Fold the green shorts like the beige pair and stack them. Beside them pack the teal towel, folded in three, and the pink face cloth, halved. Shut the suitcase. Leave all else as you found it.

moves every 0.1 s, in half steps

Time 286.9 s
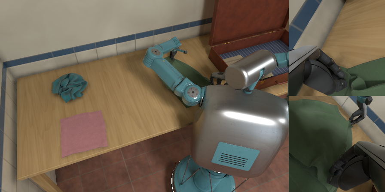C551 R618768490494600499440497580005t515534625i521553626m504554626e699686463 L555769561490600498486497401005t516467624i521448625m504446625e515700480

R500512500t500506500m500494500 L500512502t500495500i500504499m500505500
R500510502t500506500i500496499m500494500 L498510500t500495500m500505500
Rt500506500 L498506500t500494500
Rt500508499 Lt500493500
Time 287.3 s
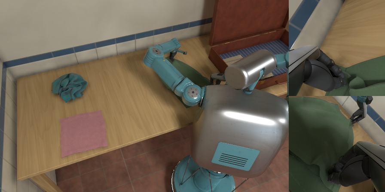C551 R617771490494600499440497580000t515539625i522549625m504547626e699688463 L555771561491600498486497401000t515462625i521452625m504452626e516700481

Rt500508499 Lt500492500
Rt501509497i499494498m500498498 Lt500491499
Rt503520491i497485494m501493496 Lt502484494i499507498m501505498
Rt504531484i496478489m501490494 Lt503471488i498516493m501509495
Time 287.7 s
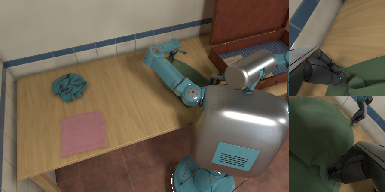C551 R618771490494600499440497580000t515542625i523549625m504546625e699688463 L555771561491600498486497401000t514459626i521450625m504453626e516700481

Rt505534482i495477488m501489494 Lt505462481i497524488m501512493
R502500498t504531483m500490494
R504500496 L500502502
R506500494i496478488 L500502504
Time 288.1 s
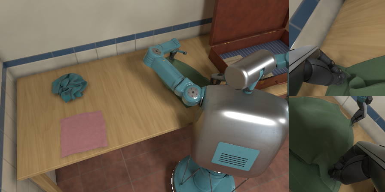C551 R618771490494600499440497580000t514546623i522548625m505545625e699688463 L555771561491600498486497401000t514455625i522452625m504455625e516700481

R508500492 L500502506
R510500490 L500502506
R510500490 L500502508
R510500488 L500502508
